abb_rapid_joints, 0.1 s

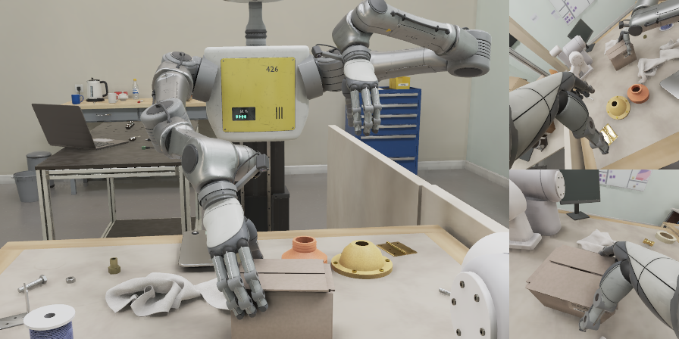R joints 73 17 -55 38 54 -45 57, 920 -60 93, 7 43 -90, 98 -19 -2, 104, tips 8 -19 128, 25 121 130, 7 123 129, -11 122 127. L joints 76 69 -47 124 -109 93 -111, 526 185 287, 0 0 -100, -100 0 0, 104, tips 9 10 133, 25 -112 135, 6 -113 135, -11 -113 131. Torso joints 824. Camera 1698 -123 455, -97 7 -22, 7 100 -2
T_ROB_R: MoveAbsJ [72.6,16.7,-54.8,38.3,54.2,-45.0,56.9], vmax, fine, tool0;
T_ROB_R: g_MoveTo 103.7;
T_ROB_R: Set_thumb [7.7,-19.0,128.2];
T_ROB_R: Set_index [24.8,120.9,129.8];
T_ROB_R: Set_middle [6.8,123.2,129.1];
T_ROB_R: Set_ring [-11.4,122.3,126.6];
T_ROB_L: MoveAbsJ [75.9,68.9,-46.9,124.0,-108.9,92.5,-111.4], vmax, fine, tool0;
T_ROB_L: g_MoveTo 103.7;
T_ROB_L: Set_thumb [8.8,9.9,133.1];
T_ROB_L: Set_index [24.9,-112.5,134.8];
T_ROB_L: Set_middle [6.5,-112.5,135.3];
T_ROB_L: Set_ring [-11.4,-113.3,131.3];
Set_torso [823.5];

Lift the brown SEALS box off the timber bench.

T_ROB_R: MoveAbsJ [72.5,16.7,-54.8,38.3,54.1,-45.0,57.0], vmax, fine, tool0;
T_ROB_R: Set_thumb [6.8,-2.7,131.8];
T_ROB_R: Set_index [24.4,110.8,132.3];
T_ROB_R: Set_middle [6.8,118.5,129.1];
T_ROB_R: Set_ring [-11.4,118.6,127.4];
